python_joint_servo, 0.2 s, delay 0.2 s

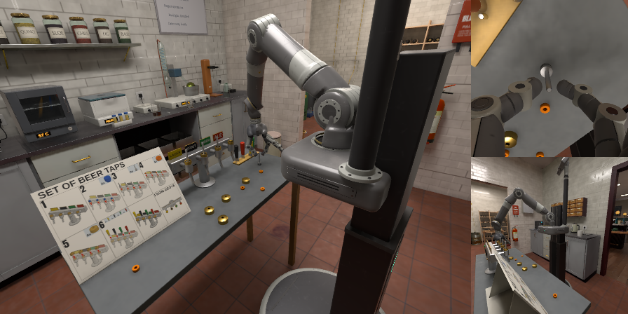R joints 6 50 -21 100 9 42 88, 560 -227 880, -6 -6 -100, -71 -70 8, 19, tips 0 -22 176, 30 123 159, 0 20 178, -30 124 157. Torso joints 846. Base. Camera -190 668 1392, 66 -62 -42, -70 -71 -6
arm.servo_j([0.101, 0.869, -0.373, 1.739, 0.163, 0.741, 1.529])
arm.gripper.move(0.019)
arm.move_thumb(0.000, -0.022, 0.176)
arm.move_index(0.030, 0.123, 0.159)
arm.move_middle(0.000, 0.020, 0.178)
arm.move_ring(-0.030, 0.124, 0.157)
torso.move(0.846)
base.move(0.000, 0.000, 0.000)

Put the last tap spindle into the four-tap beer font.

arm.servo_j([0.106, 0.884, -0.367, 1.737, 0.176, 0.722, 1.530])
arm.gripper.move(0.018)
arm.move_index(0.030, 0.125, 0.156)
arm.move_ring(-0.030, 0.125, 0.157)
